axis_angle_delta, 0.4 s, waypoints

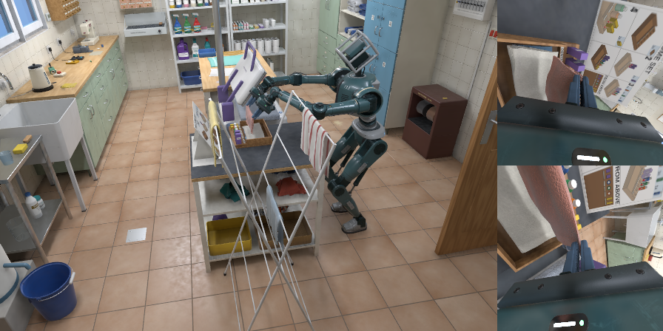R 718 -192 197, 68 -1 -73, 73 0 69, 5. L 715 31 201, 68 -1 -73, 73 0 68, 4. Base. Camera 1034 2109 1134, -11 -84 -52, -99 15 -4

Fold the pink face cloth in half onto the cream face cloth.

right position: 2.0 -0.1 -0.3; rotation: 0.00 -1.00 0.02 1.9; gripper: 0.7
left position: 2.1 0.0 -0.3; rotation: -0.06 -1.00 0.03 2.2; gripper: 0.0
base: 0.0 0.0 0.0
